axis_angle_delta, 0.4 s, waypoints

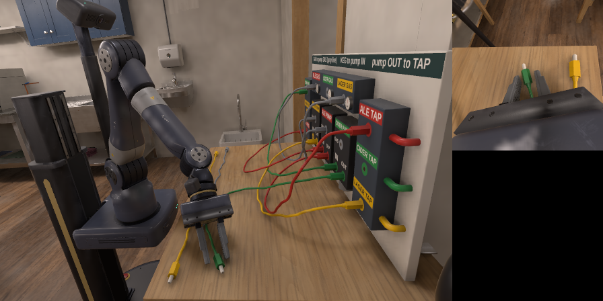R 399 -337 17, 23 -67 -70, -95 -32 0, 31. Base. Camera 489 -757 404, -10 94 -34, 99 7 -10

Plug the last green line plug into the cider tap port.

position: 0.0 0.1 -0.1; gripper: 0.0
base: 0.0 0.0 0.0
